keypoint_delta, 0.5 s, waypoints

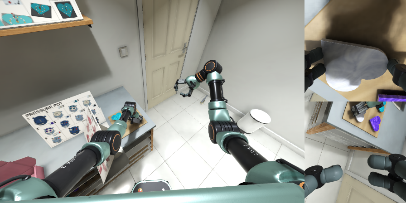R 173 465 500, -60 79 9, -70 -58 40, 28, tips 0 -23 130, 12 22 131, -12 23 131. L -150 786 482, 1 99 15, -100 0 9, 79, tips 0 50 145, 12 -46 147, -12 -46 147. Base. Head -3 48. Camera 1620, 0 75 67, 100 0 0

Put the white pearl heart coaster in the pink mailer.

R500500500497497501503502498t500500500i500500500m500500500 L486463502517501497488499503t500489499i500509500m500510500 B500500500
